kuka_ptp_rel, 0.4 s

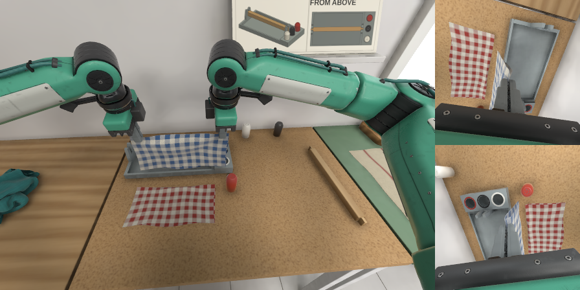R joints 96 26 -78 109 86 -100 -9, 546 -52 237, 23 0 -97, -97 0 -23, 2. L joints 100 46 -83 115 89 -95 -21, 548 185 237, 23 -1 -97, 97 0 23, 2. Torso joints 542. Base. Head -5 42. Camera 139 -6 560, 74 -6 -67, -8 -100 0

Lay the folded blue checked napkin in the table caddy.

R: PTP_REL {A1 -3.41, A2 -6.95, A3 -3.40, A4 -2.67, A5 -5.98, A6 2.83, A7 4.09}
R: GRIP(0.8)
L: PTP_REL {A1 -4.94, A2 8.19, A3 -1.32, A4 3.11, A5 -5.60, A6 4.18, A7 -5.22}
L: GRIP(1.0)
